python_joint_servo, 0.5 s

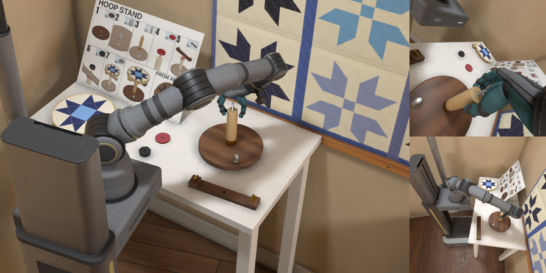R joints 65 54 45 71 -3 86 -120, 441 -208 146, 2 1 -100, -4 100 1, 37, tips 12 14 105, 20 64 105, 5 64 106. Torso joints 541. Base. Camera -1040 -696 1425, 70 27 -66, 37 -93 1
arm.servo_j([1.133, 0.948, 0.788, 1.231, -0.051, 1.494, -2.096])
arm.gripper.move(0.037)
arm.move_thumb(0.012, 0.014, 0.105)
arm.move_index(0.020, 0.064, 0.105)
arm.move_middle(0.005, 0.064, 0.106)
torso.move(0.541)
base.move(0.000, 0.000, 0.000)

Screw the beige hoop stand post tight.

arm.servo_j([1.062, 1.001, 0.781, 1.129, -0.131, 1.621, -2.201])
arm.move_index(0.020, 0.063, 0.105)
